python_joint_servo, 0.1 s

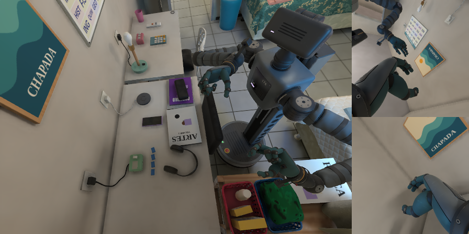R joints 87 18 -53 129 18 -77 137, 399 106 1287, 33 94 -2, 90 -31 31, 49, tips 15 15 124, 23 79 125, 6 78 125, -10 40 66, -21 39 60. L joints 86 124 -95 122 38 54 -45, 354 341 1176, 88 -1 47, 7 99 -11, 47, tips 15 -16 124, 24 -78 125, 7 -78 125, -10 -41 66, -22 -39 60. Torso joints 676. Camera 578 407 1739, -4 -50 -87, -95 29 -12
right.servo_j([1.517, 0.316, -0.930, 2.259, 0.306, -1.352, 2.398])
right.gripper.move(0.049)
right.move_thumb(0.015, 0.015, 0.124)
right.move_index(0.023, 0.079, 0.125)
right.move_middle(0.006, 0.078, 0.125)
right.move_ring(-0.010, 0.040, 0.066)
right.move_little(-0.021, 0.039, 0.060)
left.servo_j([1.508, 2.156, -1.655, 2.132, 0.656, 0.946, -0.790])
left.gripper.move(0.047)
left.move_thumb(0.015, -0.016, 0.124)
left.move_index(0.024, -0.078, 0.125)
left.move_middle(0.007, -0.078, 0.125)
left.move_ring(-0.010, -0.041, 0.066)
left.move_little(-0.022, -0.039, 0.060)
torso.move(0.676)

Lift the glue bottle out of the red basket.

right.move_middle(0.006, 0.079, 0.125)
right.move_ring(-0.010, 0.040, 0.067)
left.servo_j([1.584, 2.206, -1.759, 2.251, 0.928, 0.768, -0.849])
left.move_little(-0.021, -0.039, 0.060)
